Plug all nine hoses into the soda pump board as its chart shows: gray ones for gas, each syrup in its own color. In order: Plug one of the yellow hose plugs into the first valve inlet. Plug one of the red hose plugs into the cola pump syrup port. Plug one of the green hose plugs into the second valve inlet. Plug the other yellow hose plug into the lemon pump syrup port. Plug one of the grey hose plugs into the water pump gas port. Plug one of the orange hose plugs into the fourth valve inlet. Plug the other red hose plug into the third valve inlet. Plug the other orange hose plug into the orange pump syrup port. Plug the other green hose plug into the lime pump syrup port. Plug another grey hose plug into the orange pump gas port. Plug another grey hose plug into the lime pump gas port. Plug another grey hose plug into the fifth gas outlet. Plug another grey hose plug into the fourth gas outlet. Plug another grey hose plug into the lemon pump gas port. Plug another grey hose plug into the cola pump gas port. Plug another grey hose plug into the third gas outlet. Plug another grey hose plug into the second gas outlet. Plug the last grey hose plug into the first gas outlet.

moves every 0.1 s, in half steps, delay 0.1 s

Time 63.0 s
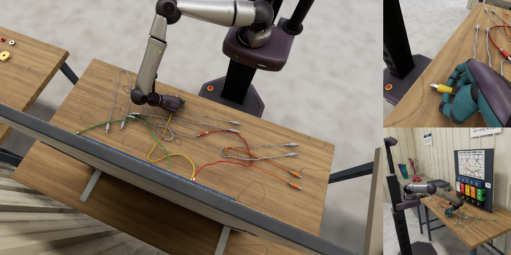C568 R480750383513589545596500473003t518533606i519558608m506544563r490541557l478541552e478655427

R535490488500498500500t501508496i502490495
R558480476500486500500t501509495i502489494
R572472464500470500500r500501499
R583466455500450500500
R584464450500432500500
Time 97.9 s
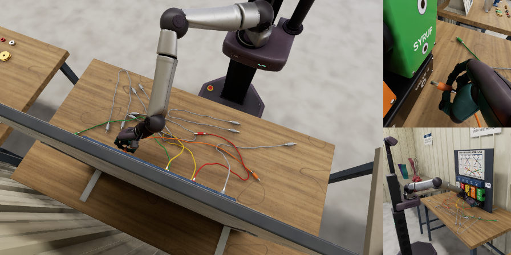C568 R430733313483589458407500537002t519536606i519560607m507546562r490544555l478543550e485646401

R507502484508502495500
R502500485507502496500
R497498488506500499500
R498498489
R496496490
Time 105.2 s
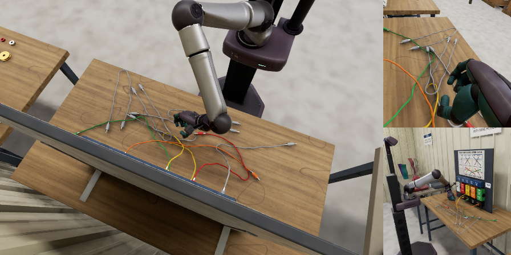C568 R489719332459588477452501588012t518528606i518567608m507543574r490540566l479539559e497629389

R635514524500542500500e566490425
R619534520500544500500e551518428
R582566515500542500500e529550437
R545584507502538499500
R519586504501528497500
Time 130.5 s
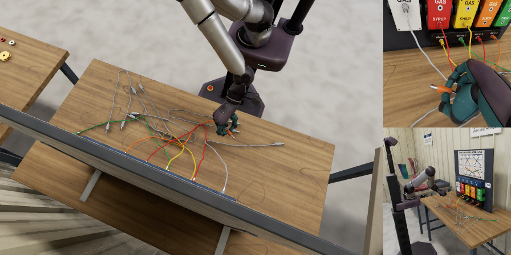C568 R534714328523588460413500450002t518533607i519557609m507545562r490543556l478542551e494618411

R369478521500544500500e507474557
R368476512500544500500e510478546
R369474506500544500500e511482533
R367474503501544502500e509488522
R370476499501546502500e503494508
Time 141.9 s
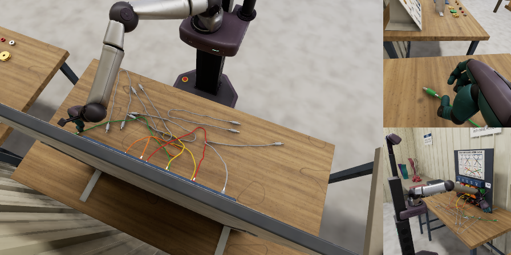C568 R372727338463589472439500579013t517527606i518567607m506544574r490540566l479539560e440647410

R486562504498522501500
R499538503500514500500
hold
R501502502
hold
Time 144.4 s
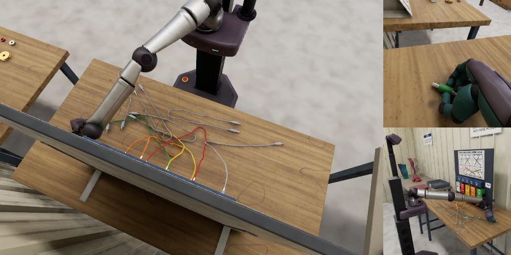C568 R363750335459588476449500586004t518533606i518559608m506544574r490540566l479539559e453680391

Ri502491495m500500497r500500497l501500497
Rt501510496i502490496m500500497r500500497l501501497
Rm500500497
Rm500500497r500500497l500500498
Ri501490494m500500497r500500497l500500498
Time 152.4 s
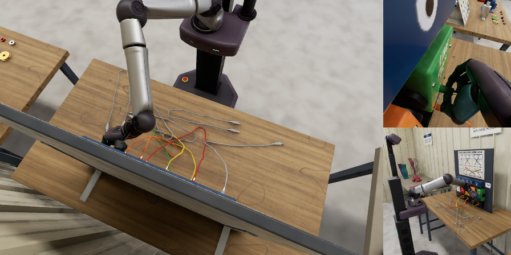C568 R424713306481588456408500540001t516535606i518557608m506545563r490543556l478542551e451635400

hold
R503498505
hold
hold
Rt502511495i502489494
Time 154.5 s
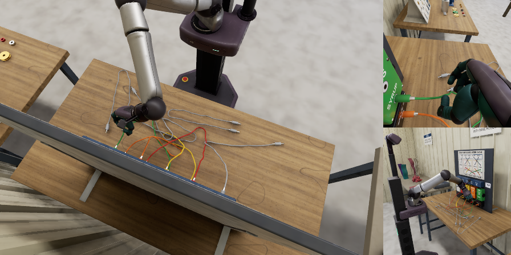C568 R431707329468589468430501572013t517528606i517567607m506544574r490540566l479539560e452625406

R525570607504566495500
R524572606504564495500
R524574603504564495500
R522576595504562495500
R518580578501558494500
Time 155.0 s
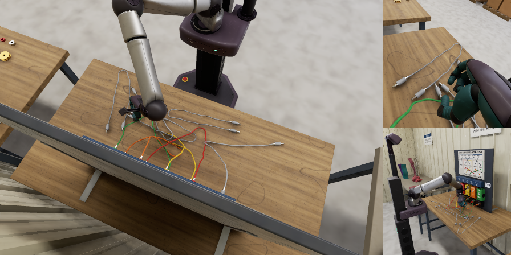C568 R436722353460591488473501596013t517528606i517567607m506544574r490540566l479539560e448632406

R512576554501552494500
R505570527500542496500e483564492
R502550511501528497500
R501528502
hold
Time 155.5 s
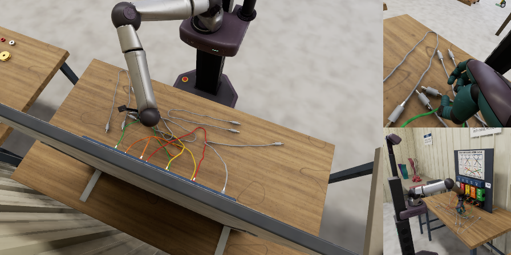C568 R438737362461592502506500600013t517528606i517567607m506544574r490540566l479539560e443644406

R501500502500502500500
hold
R501500502
hold
hold
R491508508500508500500
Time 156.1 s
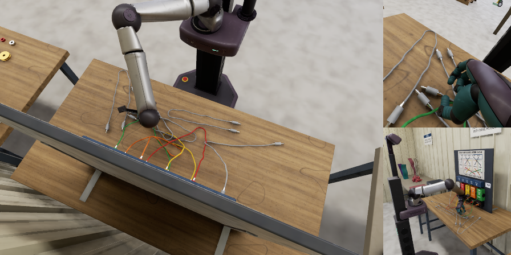C568 R438738362461592503507500600013t517528606i517567607m506544574r490540566l479539560e443645405

R480518513500518500500
R471530518500524500500
R473534517500524500500
R481536512500518500500
R491532508
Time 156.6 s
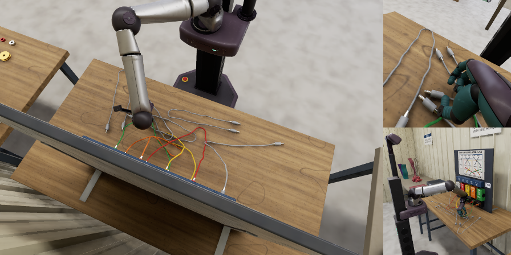C568 R434743365462592508519500598013t517528606i517567607m506544574r490540566l479539560e442649406

R496522509500504500500
R501512513
R502506518
R502504518
R499506517
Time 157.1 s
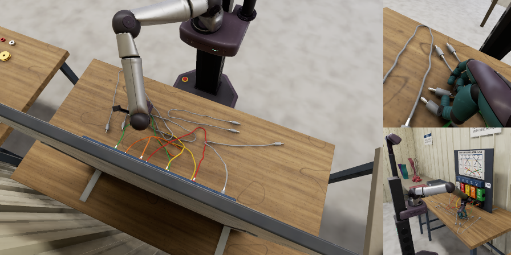C568 R433747367462592509524500597013t517527606i517567607m506544574r490540566l479539560e441652407

R501506516
R501508516
R502508515t501500500
hold
hold
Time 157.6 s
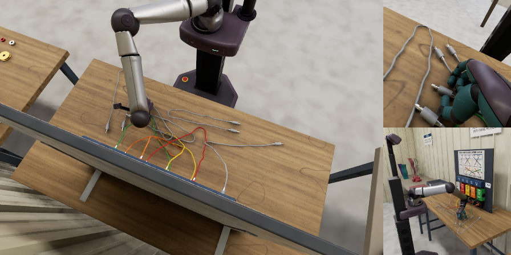C568 R433749371462592509524500597013t517527606i517567607m506544574r490540566l479539560e440652409

hold
hold
hold
hold
Rt500505500i501495500
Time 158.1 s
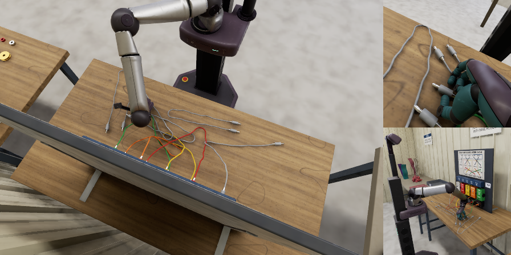C568 R433750371462592509524500597013t518527606i517567607m506544574r490540566l479539560e440652409

hold
Ri500495500
Ri500495500
Ri500495500
Rt500497500i501495500
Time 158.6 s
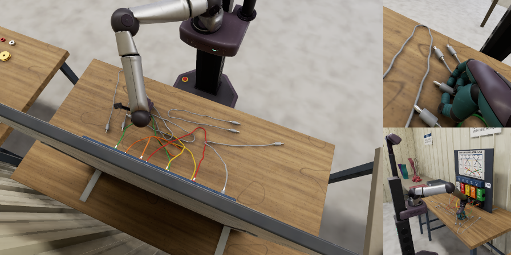C568 R433750371462592509524500597005t518532606i518562608m506544574r490540566l479539560e440652409

Rt500500499i500499499
Rt500505497i501496497m500500497r500500498l500500498
Rt501511495i501493495r500500497
Rm500500497l501500497
Rt501510496i502490496m500500497r500500497l501501497
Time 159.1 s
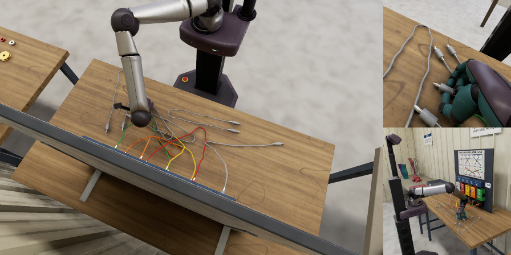C568 R433750371462592509524500597003t518533605i518558607m506544572r490540564l479539558e440652409

Rm500500497r500500497
Rm500500497l500500498
Rm500500497r500500497l500500498
Rm500500497l500500498
hold
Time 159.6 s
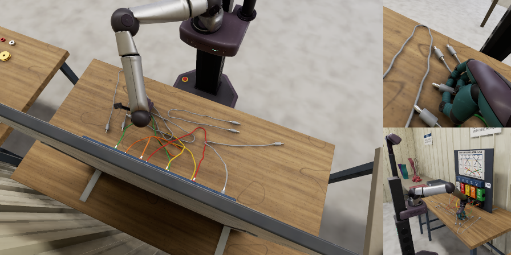C568 R433750371462592509524500597002t518534605i519558608m506544568r490540560l479539555e440652409

R501488502t502515493i503485491m500500497r500501498l500501498
R501470502t503519489i504481487
R499442503500492500500i504481487m500501498
R499418503500480500500t503520488i505480487r499501498l500501499
R509400499500462500500t503520489m500501499e507424526
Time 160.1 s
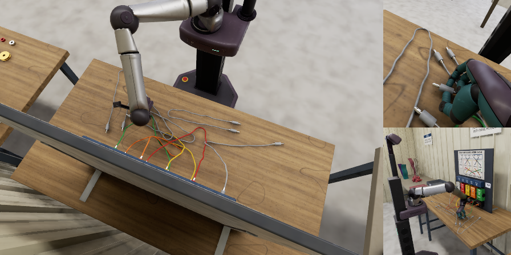C568 R433745371462592509523500597001t518535605i518558607m506544564r491541558l479540552e440649410

R525388487500446500500r499501499l500501499
R547390470498434501500
R569404452499430503500
R578418432499428503500
R575428416501428502500
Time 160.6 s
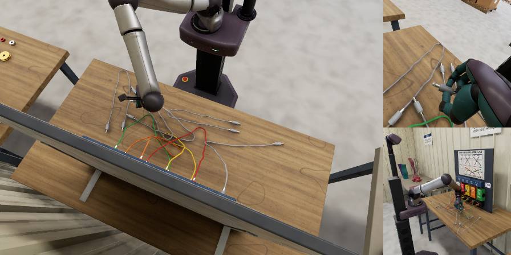C568 R440722366461592492482501598002t518534606i518557608m506545563r490542556l478542551e444630414

R559432402500430500500e537468469
R541436392500430500500
R528440386498432501500
R523440382498432501500
R519444380497434502500
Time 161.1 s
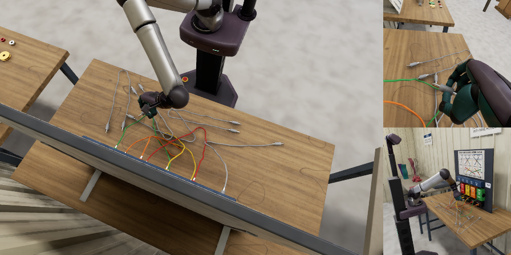C568 R452707343471592473433500574002t518534606i518557608m506545563r490542556l478542551e453622408

R514448376497434502500
R504462379497444502500e511512476
R493484387498460501500
R482504403497476499500
R477516422
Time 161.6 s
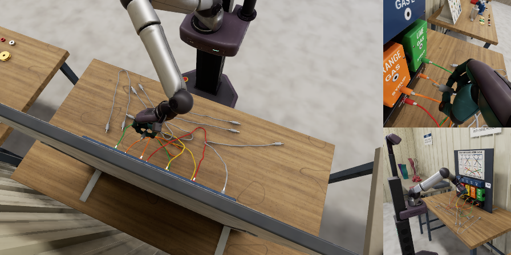C568 R456698315485591462407500537002t518534606i518557608m506545563r490542556l478542551e457622402

R480518449
R487512475
hold
hold
hold
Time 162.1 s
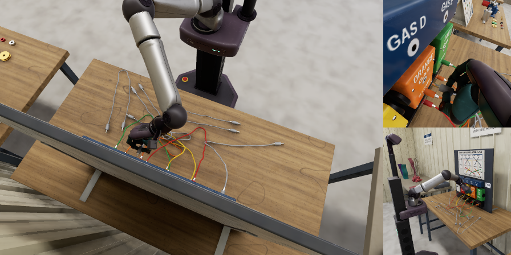C568 R452700304487591461405500533002t518534606i518557608m506545563r490542556l478542551e458627396

hold
R499496494504504500500
R496494486511508498500
R496494482512508497500
R495496484511504495500
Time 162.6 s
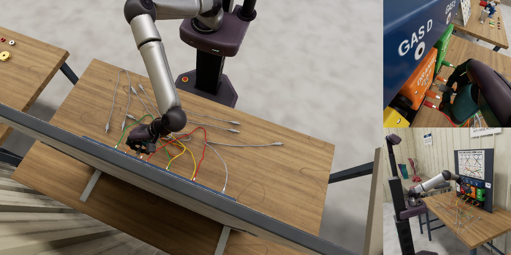C568 R452700302486593465406500535002t518534606i518557608m506545563r490542556l478542551e460628395

R495496489
R495496492503500498500
R496496493
R496498493
hold
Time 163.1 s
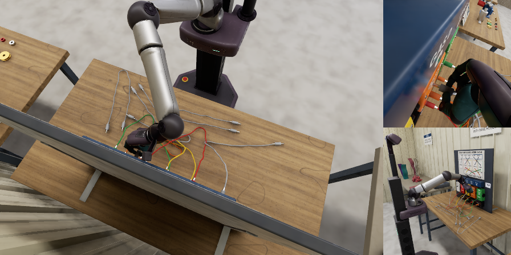C568 R451700299488594469407500536002t518534606i518557608m506545563r490542556l478542551e462631391

hold
hold
R498500501
R499500498
R497498495i505480485r500501499
R496498493
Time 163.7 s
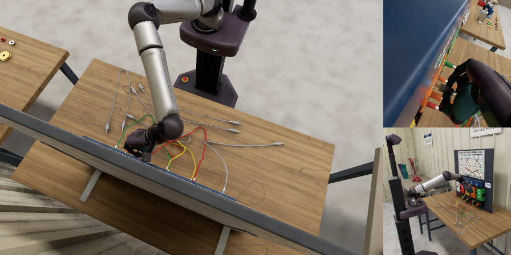C568 R450700299488594469407500536002t518534606i518557608m506545563r490542556l478542551e462631390

R495498489
R496498486
R496498486
R495496484
R494496483
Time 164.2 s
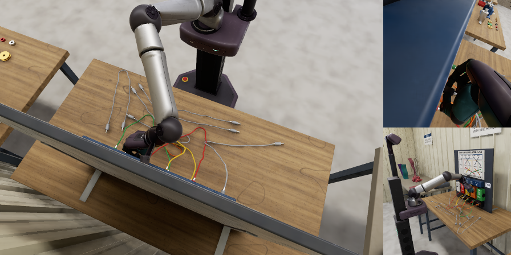C568 R449700297488594469407500537002t516535605i518557608m506545563r490543556l478542551e463632389

R494496483
R496496486
Rt504520488i504480486
hold
hold
hold
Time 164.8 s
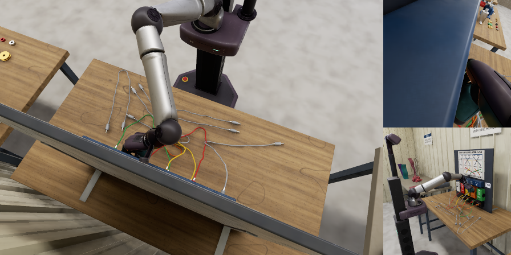C568 R449700295487594469407500537001t515535605i519558608m506545563r490543556l478542551e464633388

R498498497
R499500503
R501500506
R501498506
R503498505
hold
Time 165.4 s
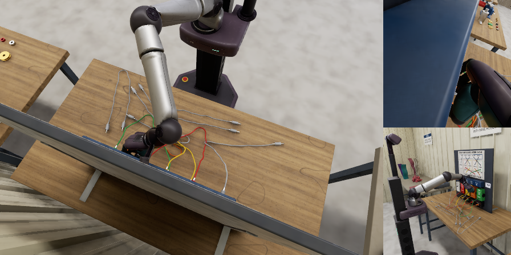C568 R449700296487594468407500537001t516535605i519558608m506545563r490543556l478542551e464633388

hold
Rt503515491i503484490
Rt501505497i501494497
Rt500499500i500501500
Rt499496501i500503500
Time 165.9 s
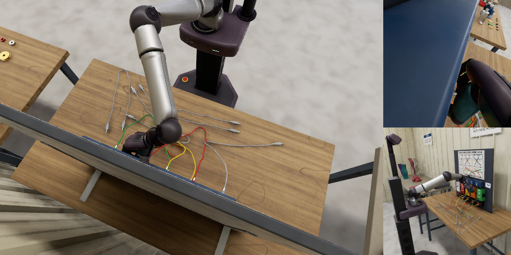C568 R449700296488594469407500537002t517535606i518558608m506545563r490543556l478542551e463632389

Rt500494501i500504499
Rt500491501i499508499m500499505r500498504l500498504
Rt501495500m500499506r500499504l500499503
Rt501499500i499504500m500500506r500498507l501498506
R500494504m500500506
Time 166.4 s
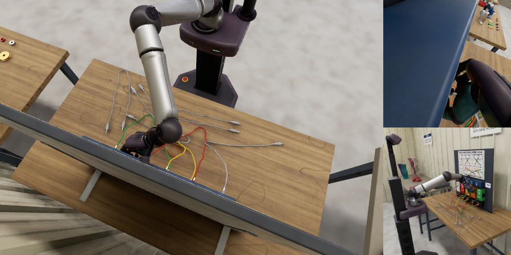C568 R450700296488594469407500536014t516526607i518566608m506544567r490541559l478540554e463632389

R504476514500504500500m500500505r500500504l500500503
R509454530500510500500m500499504r500500502l500500502
R523444559500526500500r500500502l500500502
R531450587498546501500m500500501r500500502
R527476611498564501500r500500502
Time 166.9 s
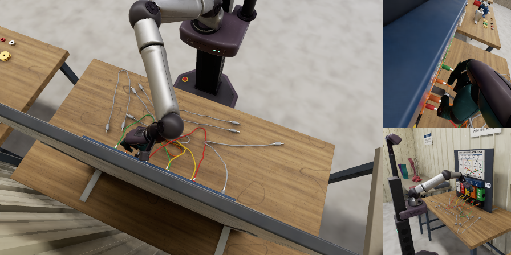C568 R451694301486594469409500542013t517527607i518567608m506544574r490541564l478539558e464628391

R514506624499574503500e502470518
R497532627501576502500e512462519
R485548627501576502500e513462518
R480556626500576500500e498478520
R477560625500576500500
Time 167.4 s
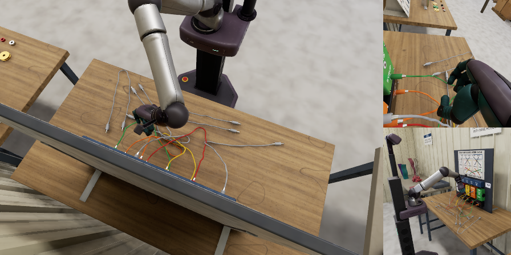C568 R453695327470593480443500582013t517528607i518567608m506544574r490541566l478539559e465619396

R474562625500576500500
R474562625501576502500
R476562624501574502500
R476562624501574502500
R475562622500574500500
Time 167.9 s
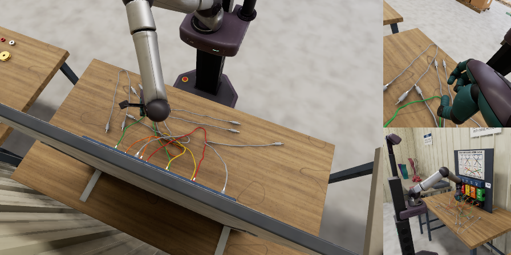C568 R447709355463593499497500600013t517528607i518567608m506544574r490541566l478539559e458619403

R475560622500574500500
R475560622503574501500
R477562618503574501500
R479566603503572501500e444540568
R483570582500566500500e445550563
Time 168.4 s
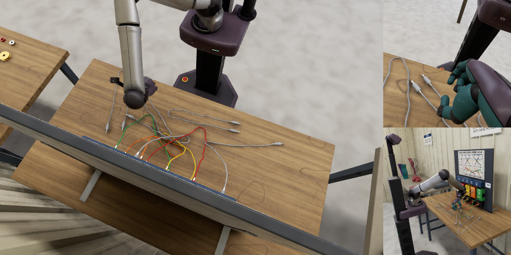C568 R442723383467592520552500585013t517528607i518567608m506544574r490541566l478539559e447623416

R490570551500554500500e454556540
R494564525500542500500
R501542506500524500500
R501520502
hold
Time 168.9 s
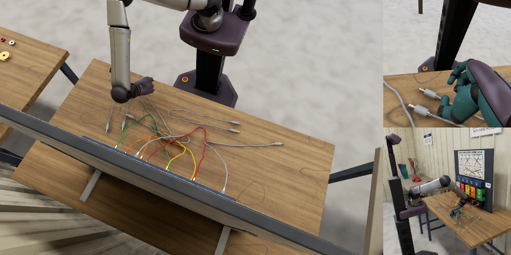C568 R439737394477592532581500559013t517528607i518567608m506544574r490541566l478539559e438633424

R501498502500500500500
hold
R501500502500502500500
R496510509500510500500
R489522521498518501500
R486534530498524501500
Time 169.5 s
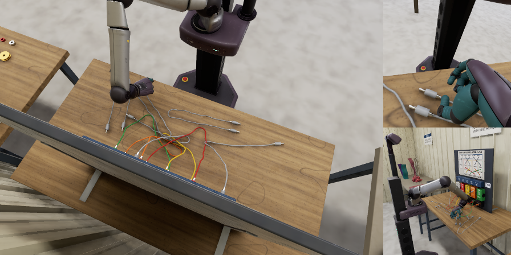C568 R439739395479592533584500555013t517528607i518567608m506544574r490541566l478539559e438634424

R486538530498524501500
R490538522500518500500
R496534512
R505524508
R513516509
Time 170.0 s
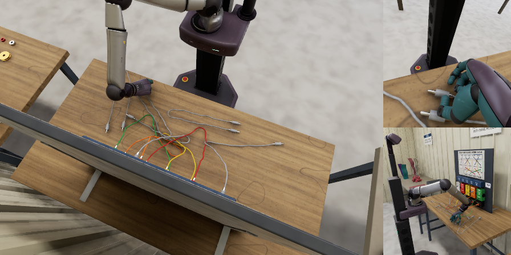C568 R437747400483592535590500543013t517528607i518567608m506544574r490541566l478539559e435639428

R516512511
R515514512
R510510508
hold
hold
